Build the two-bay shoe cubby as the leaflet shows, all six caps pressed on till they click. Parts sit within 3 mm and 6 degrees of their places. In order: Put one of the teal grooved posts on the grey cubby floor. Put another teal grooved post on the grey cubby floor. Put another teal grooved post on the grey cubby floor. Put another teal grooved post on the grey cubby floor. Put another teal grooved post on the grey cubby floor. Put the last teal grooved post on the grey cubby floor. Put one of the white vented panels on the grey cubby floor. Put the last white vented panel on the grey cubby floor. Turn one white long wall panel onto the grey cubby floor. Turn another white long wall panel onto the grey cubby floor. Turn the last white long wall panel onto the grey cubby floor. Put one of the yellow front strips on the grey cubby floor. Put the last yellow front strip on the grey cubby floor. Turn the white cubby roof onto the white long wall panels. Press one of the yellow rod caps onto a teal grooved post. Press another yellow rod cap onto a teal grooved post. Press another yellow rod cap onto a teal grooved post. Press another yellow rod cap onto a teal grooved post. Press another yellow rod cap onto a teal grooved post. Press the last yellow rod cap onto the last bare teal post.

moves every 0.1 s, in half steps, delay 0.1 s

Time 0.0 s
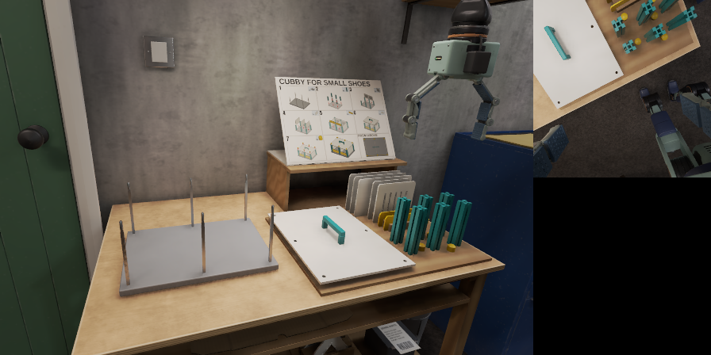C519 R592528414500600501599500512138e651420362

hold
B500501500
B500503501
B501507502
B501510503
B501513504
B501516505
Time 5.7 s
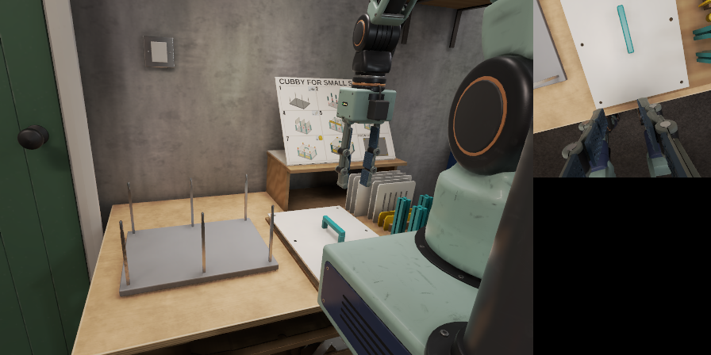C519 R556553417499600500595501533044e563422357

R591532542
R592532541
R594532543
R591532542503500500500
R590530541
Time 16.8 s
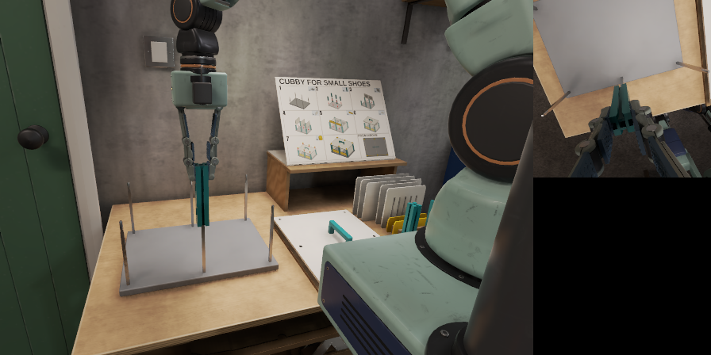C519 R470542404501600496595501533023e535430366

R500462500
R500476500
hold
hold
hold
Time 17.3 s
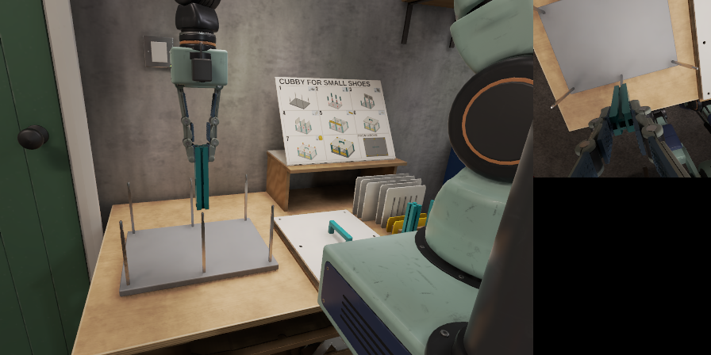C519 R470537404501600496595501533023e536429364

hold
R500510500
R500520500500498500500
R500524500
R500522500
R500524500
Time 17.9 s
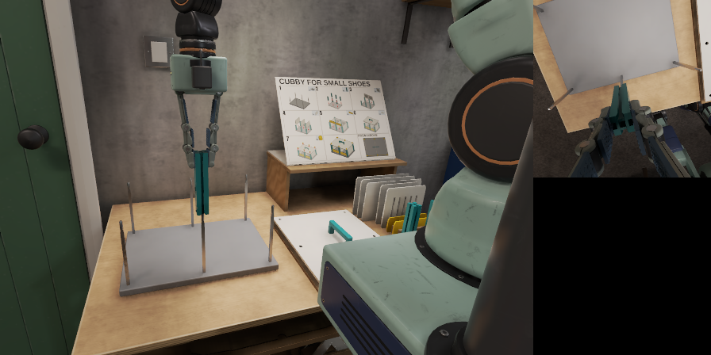C519 R470541404501600496594501533023e535430366

R500528500
R500536500
R500544500
R500558500
R500570500
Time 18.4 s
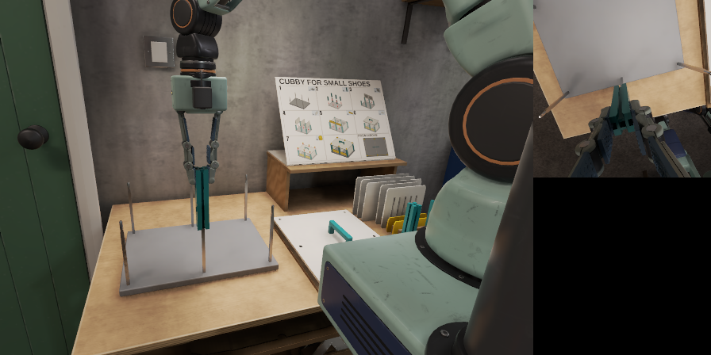C519 R470553404501600496594501533023e531434370

R500576500
R502576499
R502572499
R500562500
R500548500e485526523
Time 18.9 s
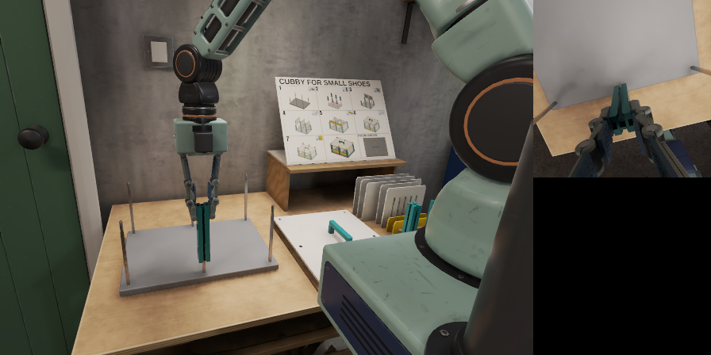C519 R470573404501600496594500533023e524442377

R500536500
R500518500
hold
hold
R500492500
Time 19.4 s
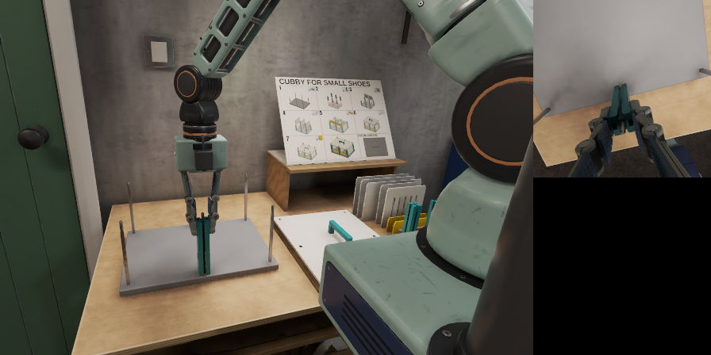C519 R470576404501600496594501533023e523444379

R500474500
R502456499
R502450499
R500452500
R500452500
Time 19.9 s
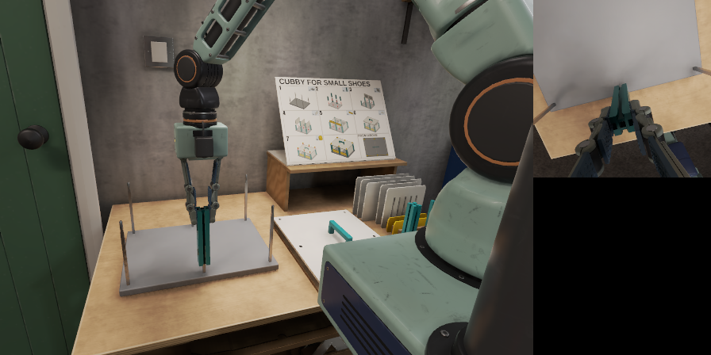C519 R470567404501600496594501533023e527438375

R500452500
R500452500
R500452500
R500452500
R500452500
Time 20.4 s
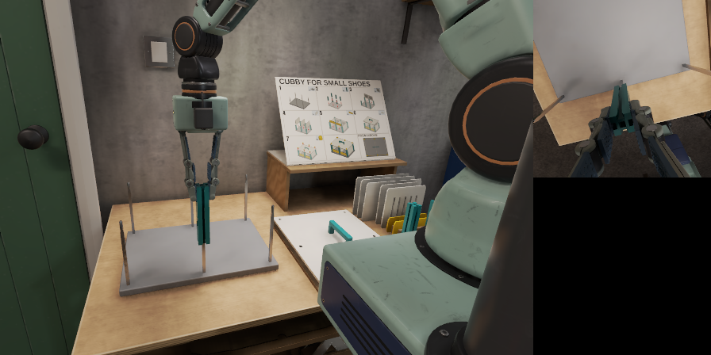C519 R470554404501600496594501533023e532433370

R500454500
R500454500
R500454500
R500456500
R498460501
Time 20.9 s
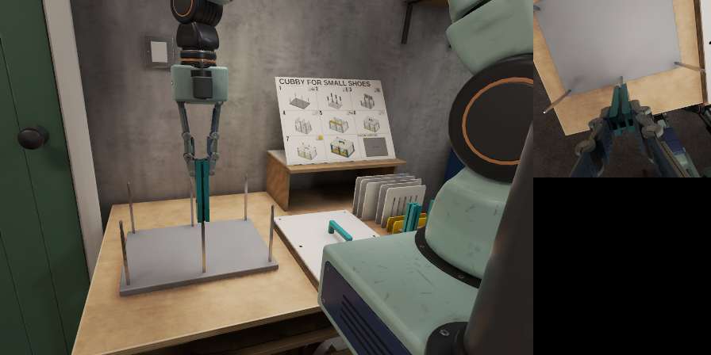C519 R470542404501600496594501533023e535430365

R498476501
hold
R500500500
hold
R500502500
R500510500
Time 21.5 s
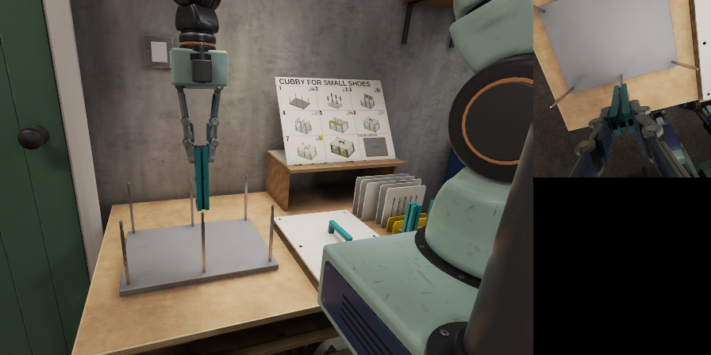C519 R470538404501600496594501533023e536429364

R500518500
R500522500500502500500
R502522499
R500524500
R500528500
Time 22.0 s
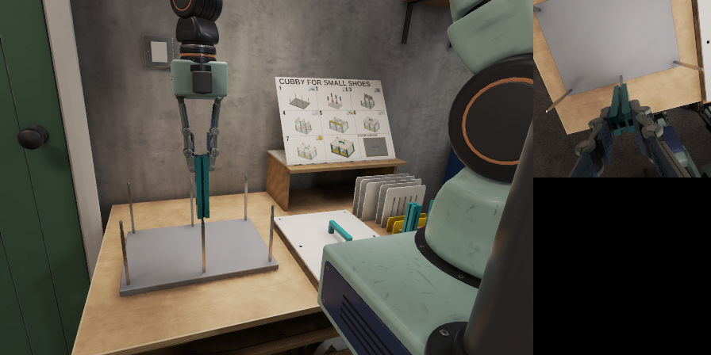C519 R470543404501600496595501533023e534430366

R500536500
R500546500
R500560500
R500570500
R500576500e480530532
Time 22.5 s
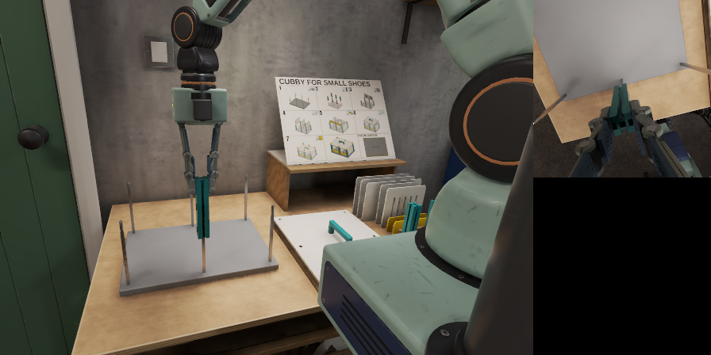C519 R470558404501600496595501533023e529435371

R502576499
R502572499
R500562500
R500546500
R500534500
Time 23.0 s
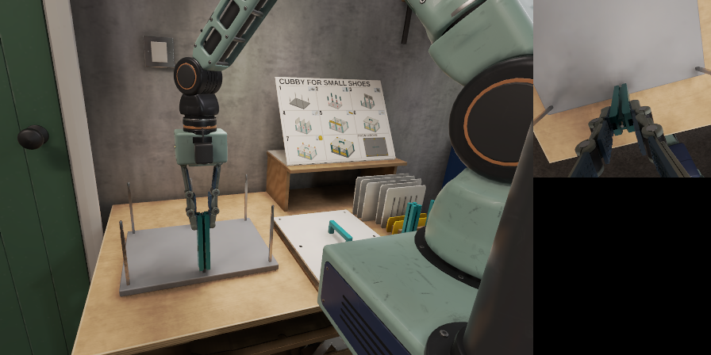C519 R470576404501600496595501533023e524443378

R500518500
hold
hold
R500508500
R502504496
R510502484500498500500
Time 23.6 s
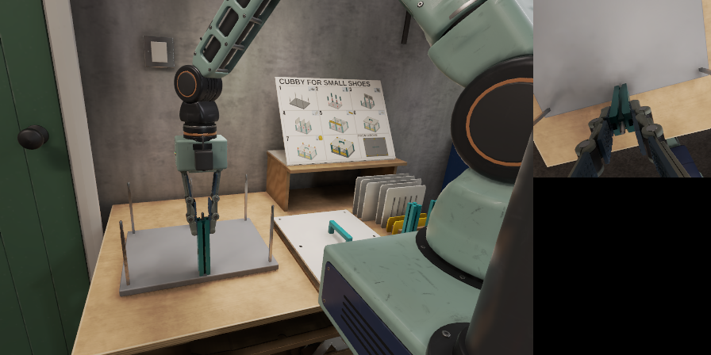C519 R470576404501600496595501533023e523443378

R519502466
R531502446499496498500
R538502433
R536502437495496497500
R538504436493496495500
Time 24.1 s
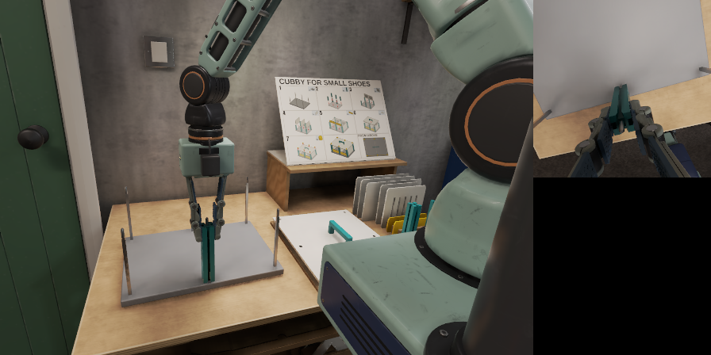C519 R475576396499600499594502535023e525438372

R543502426493496495500
R540502432495496497500
R530502448
R529502453496498495500
R519502469496498495500
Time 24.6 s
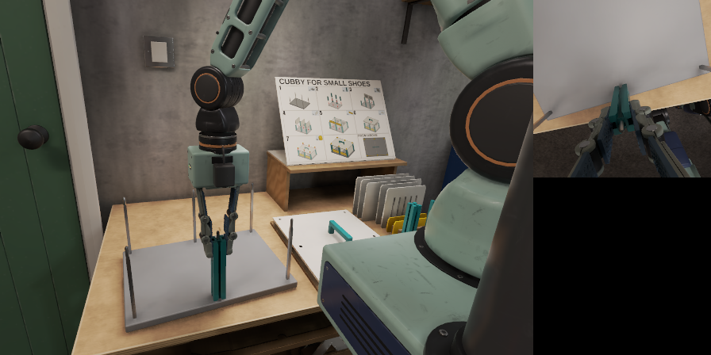C519 R482576383499600498593502538023e528433366

R507502489
R503502495
R503502495
hold
hold
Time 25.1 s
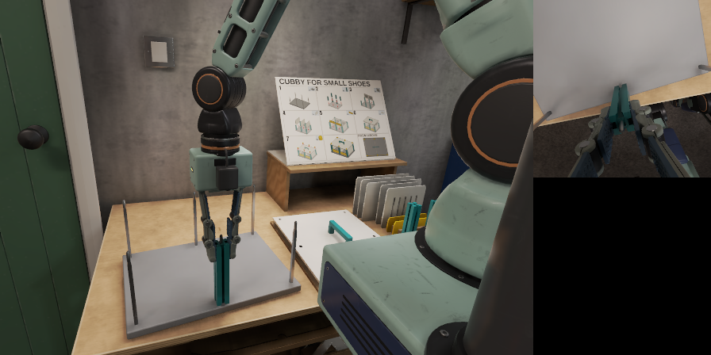C519 R483577381500600498592501538023e527433366

R503502495496500498521
hold
hold
hold
hold
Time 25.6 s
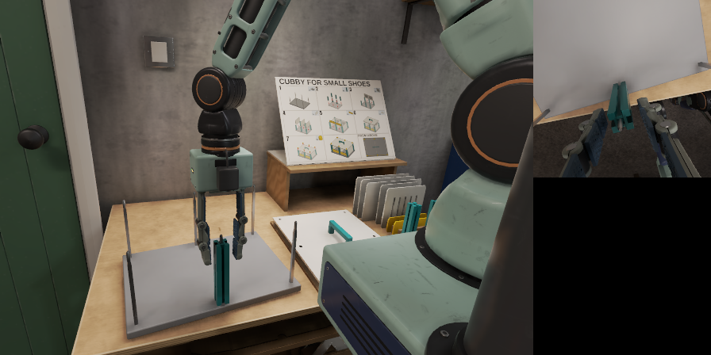C519 R483577381501600496592501538044e527434367

hold
R500486500
R500460500
R507434502
R516418507
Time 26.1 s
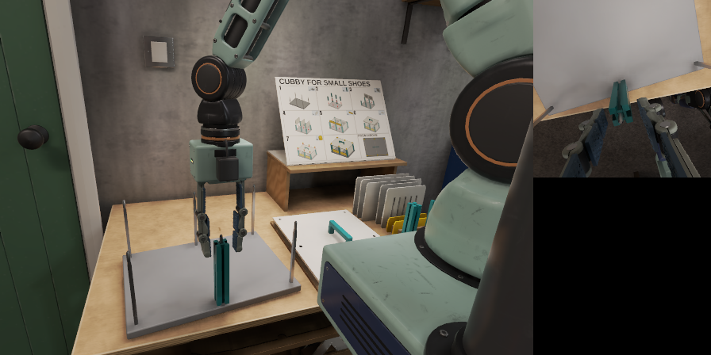C519 R484569381501600496592501538044e532430363

R540428521500500500500
R571458537
R593482548
R600494553500502500500
R598498552502502499500
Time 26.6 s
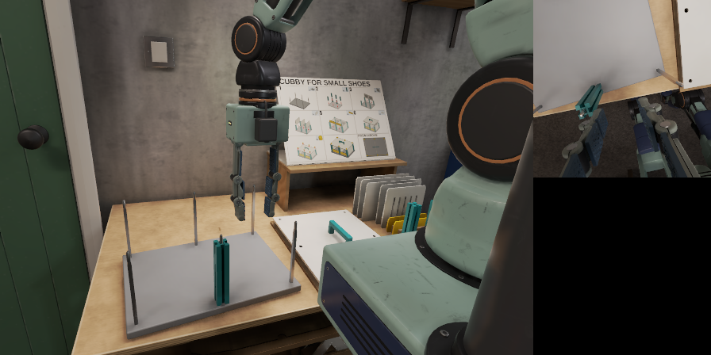C519 R503558391500600496593501538044e547423356

R598500552502502499500
R598502552502502499500
R598502552
R600504550502502499500
R600504553
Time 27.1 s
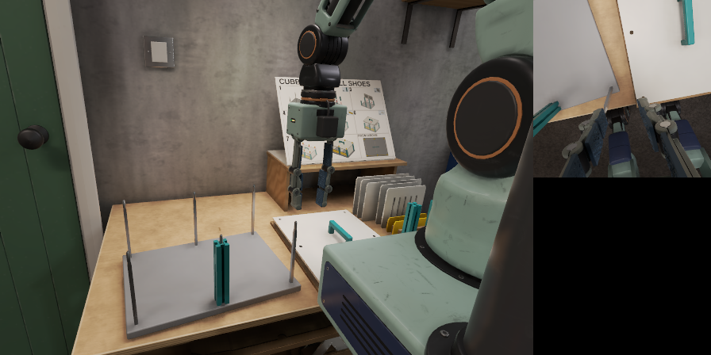C519 R530558405500600497593501536044e556422356

R600506553503504497500e535506521
R598506552
R598508552
R596508551502502499500
R598510552
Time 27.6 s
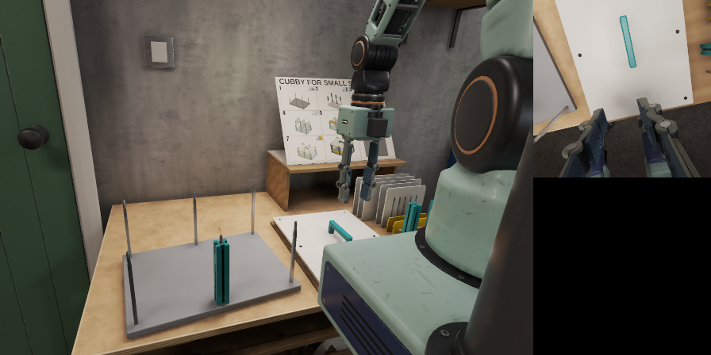C519 R558560419500600498594500534044e566424363

R598510552503502500500
R600512553
R597512553503502497500
R594514550503504497500
R593516548
